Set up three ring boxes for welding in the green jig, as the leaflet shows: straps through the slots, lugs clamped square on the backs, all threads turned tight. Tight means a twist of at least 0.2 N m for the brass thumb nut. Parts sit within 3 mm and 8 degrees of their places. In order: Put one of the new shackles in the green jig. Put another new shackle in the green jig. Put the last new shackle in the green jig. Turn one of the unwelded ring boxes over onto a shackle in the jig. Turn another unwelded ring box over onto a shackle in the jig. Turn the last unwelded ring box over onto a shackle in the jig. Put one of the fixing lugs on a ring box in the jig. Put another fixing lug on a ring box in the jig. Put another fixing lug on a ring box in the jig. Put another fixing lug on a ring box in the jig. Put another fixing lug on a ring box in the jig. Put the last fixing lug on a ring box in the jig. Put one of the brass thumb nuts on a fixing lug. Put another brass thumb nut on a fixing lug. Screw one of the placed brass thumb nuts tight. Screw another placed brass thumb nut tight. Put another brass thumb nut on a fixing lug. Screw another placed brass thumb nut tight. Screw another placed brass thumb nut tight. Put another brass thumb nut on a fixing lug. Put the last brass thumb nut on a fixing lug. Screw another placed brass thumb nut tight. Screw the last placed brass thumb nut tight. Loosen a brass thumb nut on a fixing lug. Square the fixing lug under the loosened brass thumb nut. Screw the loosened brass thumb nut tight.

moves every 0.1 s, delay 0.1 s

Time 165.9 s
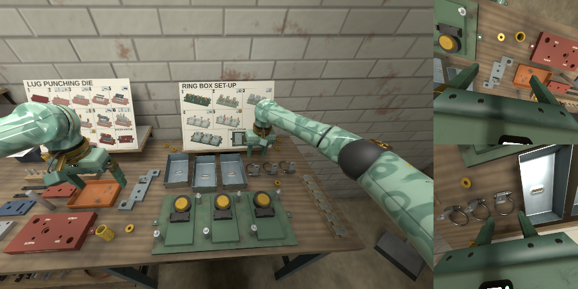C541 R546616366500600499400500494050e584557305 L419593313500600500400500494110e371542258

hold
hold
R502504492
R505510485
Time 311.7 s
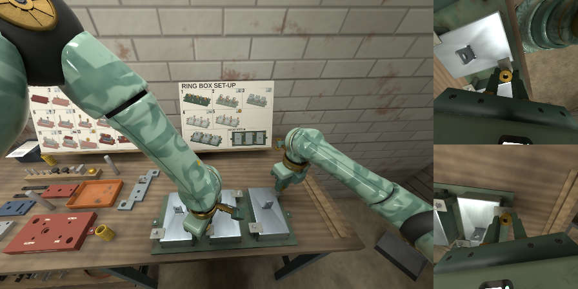C541 R562618327500600500592500539025e611580277 L494619291499600500452499412025e459501292

R500505500 L500505499
R500505499 L500505499e509501498
R500504499 L500504500
L500502501501500500500
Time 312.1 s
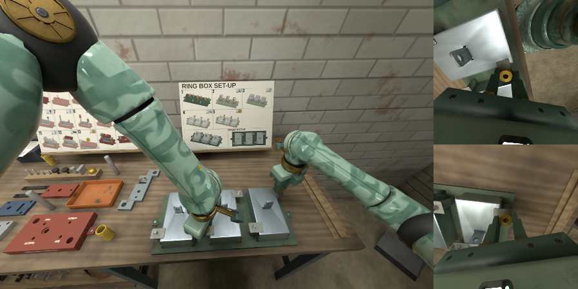C541 R562621327500600500592500539025e611582276 L494622291499600499452499412024e462502292

hold
hold
R500500500500518500500 L500502500500523500500
R500500500500536500500 L500502500500546501500e475518515
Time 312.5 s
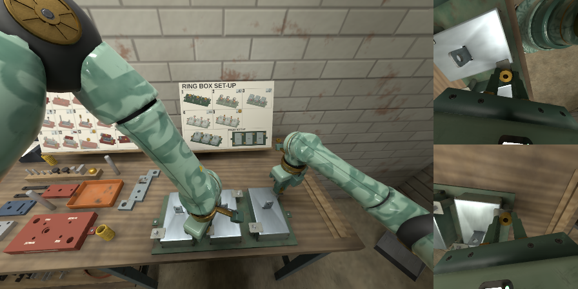C541 R562621327500600500592500539025e611582276 L494622291499600499452499412024e462502292

R500500500500543500500 L499502500500554501500
R501500500500543500500e503496501 L499503499499554501500
R501500500500543500500 L499503499499554501500
R501500500499543500500 L499503499499555502500
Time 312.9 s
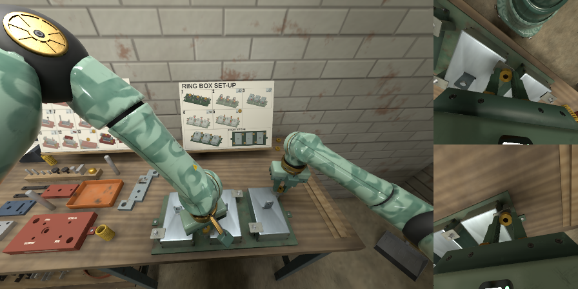C541 R562621327500600500598500482025e612580277 L494622291500600500406500467024e452508297

R501500500499543500500 L499503499499555502500
R501500500500543500500 L499503499499555502500
R501500500500543500500e502496501 L499503499499555502500
R501500500499543500500 L499503499499555502500
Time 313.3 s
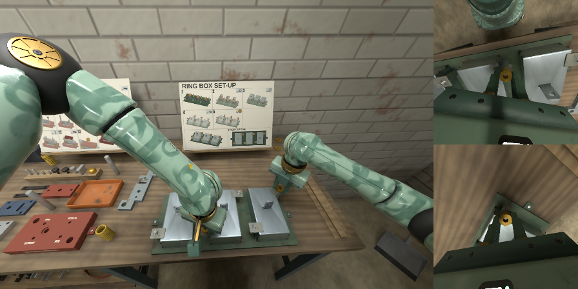C541 R562621327500600500567500426025e614576278 L494622291500600501411500546024e446513300

R501500499499543500500 L499503498499555502500
R501501499500544500500 L499503498499555502500
R501501499500543500500 L499503498499555502500
R501501499499543500500 L499504498499555502500
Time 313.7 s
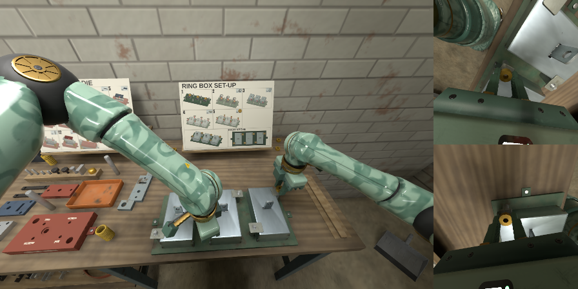C541 R562621327499600500508500400024e615574278 L494622291500600500473500596024e441519301

R501501499499543500500e500497501 L499504498499555502500
R501501499499543500500 L499504497499555501500
R501501499499543500500 L499504497499556501500
R501501499499543500500 L499504497499556502500
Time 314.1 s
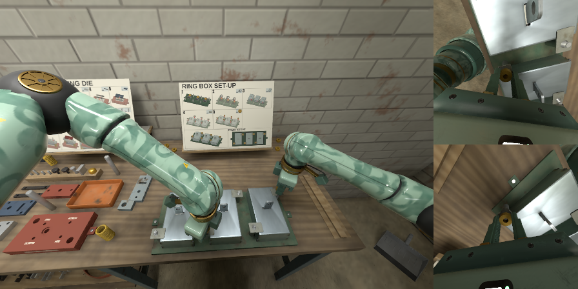C541 R562622327500600501447500415024e616572279 L495622292500600501551499586024e437524302

R501501499499543500500 L499504497499555502500
R501501499499543500500 L499504497498554502500
R501501499499543500500 L499504496498554502500
R501501499499543501500e501499500 L499504496498555501500
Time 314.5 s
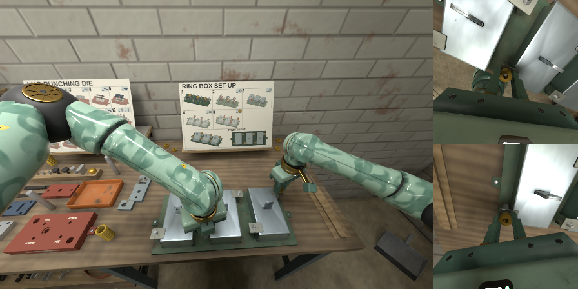C541 R562622327500600500406500465024e617569280 L495622292500600501598500521024e434528303

R501501499500543501500 L498504496498556502500
R501501499500543500500 L498504496498555502500
R501501499500544500500 L498504496498555502500
R501501499500543500500 L498504496498555502500
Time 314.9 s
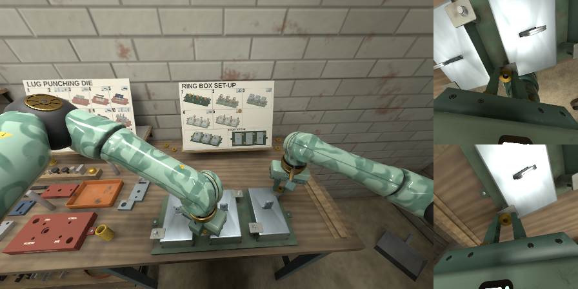C541 R562621327500600500404500529024e617568280 L495622292500600501582500443024e431533303

R501501499499543500500 L498504496498555502500
R501501499500540500500 L498504496498552502500
R501501499500525500500 L498504496499532502500
L498504496499512501500
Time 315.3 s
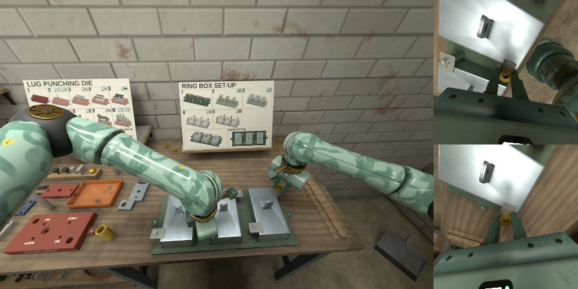C541 R562621327500600500440500580024e618566281 L495622292500600501517501401024e429537303

hold
hold
R501500499500500500512 L498504496499501501512
R501500499500497500500 L498503497499498501500
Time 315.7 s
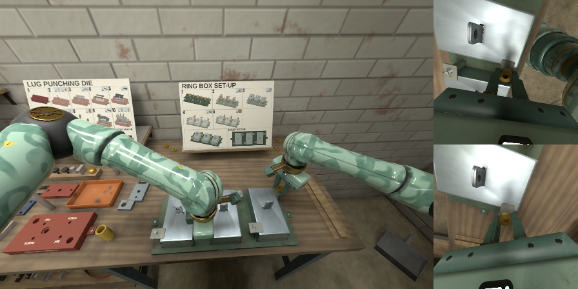C541 R562621327500600500447500585024e618565281 L495622292500600501506501400024e429538303

R500499499500478500500 L498503497499480501500
R499499500500457500500 L500500500500459500500e505488501
R499500500500447500500 L500499500501449500500
R500500500500446500500e497508498 L500499500501448500500
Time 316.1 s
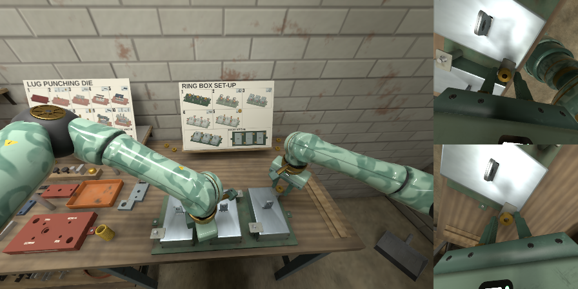C541 R562621327500600500423500563036e618566281 L494622291500600500536500407036e430536303

R500499499501445500500 L500499500501448500500
R500500499501446500500 L500500500501448500500
R500500500500446499500 L500500500501448499500
R500500500500445499500 L500499500501448499500
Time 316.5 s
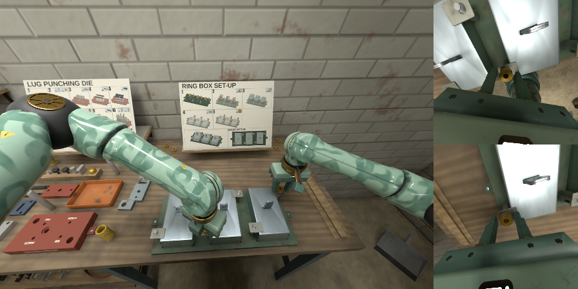C541 R562621327499600500401499487036e617569280 L494623291499600500591501459036e433531303

R499499499501446500500e497509497 L500499500501448500500
R500499499501446500500 L500499500501448500500
R500500500500445500500 L500500500501448499500
R500500500500446500500 L500500500501448499500
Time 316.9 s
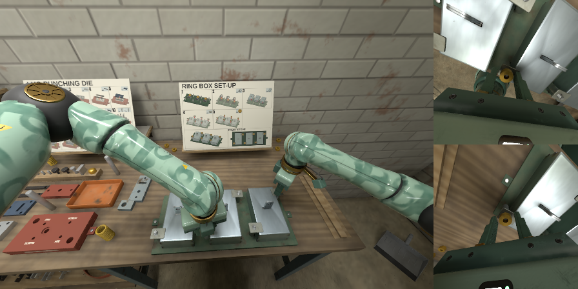C541 R562621327500600500442500418036e616572279 L494622291499600500593501536036e436527303

R500500500501446500500 L500499500500448500500
R500500499501445500500e497510497 L500499499500447500500
R500500499501446500500 L500499500501448499500
R500500500501446499500 L500500500501449499500
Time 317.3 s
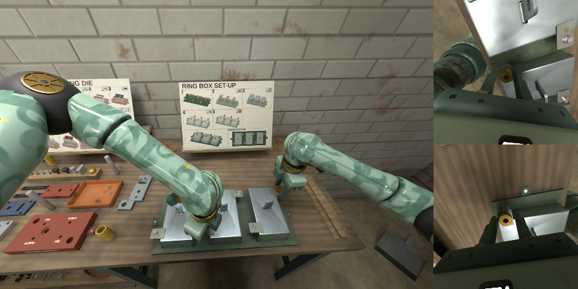C541 R562621327499600500521500402036e615575278 L494622291499600500540501592036e438523302

R500499500501446499500 L500499500501448500500
R500500499500445500500e495509497 L500500500501448500500
R500500500500445500500 L501499500501448499500
R500500500501446500500 L500499499500448499500
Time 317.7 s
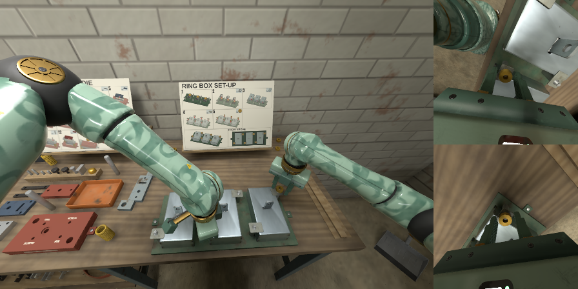C541 R562621327500600500586500448036e613578277 L494622291499600500464499593036e443518301

R500499500501446500500e495510497 L500499499500448499500
R499500499500446500500 L500500500501448499500
R499500499500446500500 L500499500501448499500
R500499500501446500500e494510496 L500499500501448499500
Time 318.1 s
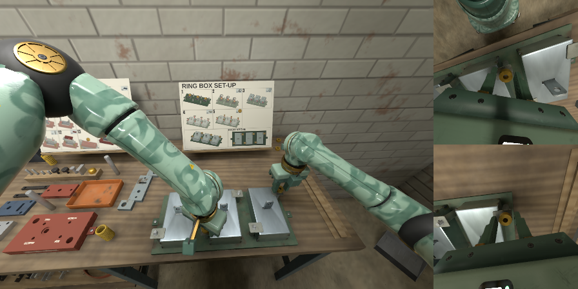C541 R562621327500600500596500527036e611582276 L494622291499600500409499541036e447513299

R500499500501445500500 L500500500500448499500e503498499
R500500499501449500464 L500500500500452499464
R500500500500468500500 L499500500500469499500e502499499
R500500500500491500500 L500499500501491500500
